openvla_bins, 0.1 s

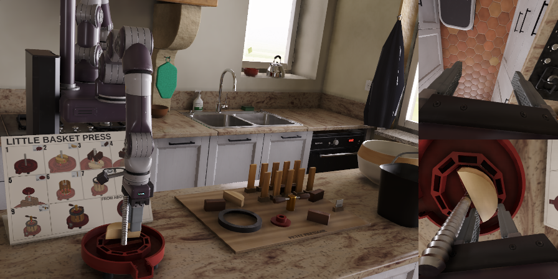R -207 226 1156, -12 95 28, -44 -31 84, 36. L -505 -308 2026, -10 96 25, -49 -27 83, 94. Base. Camera 623, 10 -96 -26

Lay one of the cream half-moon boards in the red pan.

127 129 129 128 128 128 72 128 128 128 128 128 128 255 128 128 128
